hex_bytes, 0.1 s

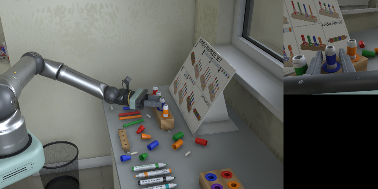R 62 686 1266, 95 1 -32, -32 0 -95, 35. Base. Camera 763, -1 46 89, 100 2 0

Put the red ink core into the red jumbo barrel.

8277FB7C78007D97F7AF9800800800
